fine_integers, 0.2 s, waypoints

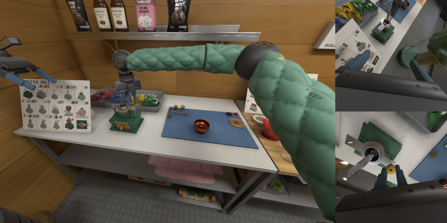R 617 330 176, 0 -1 -100, 74 -68 1, 24. L 470 635 311, 19 -67 -72, -89 -42 15, 110. Camera 144 28 487, 80 18 -58, 22 -98 1
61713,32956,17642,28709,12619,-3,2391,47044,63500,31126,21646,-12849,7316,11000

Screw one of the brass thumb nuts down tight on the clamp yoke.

61642,32908,17235,28716,12608,-4,1304,47049,63499,31124,21649,-12860,7313,11000
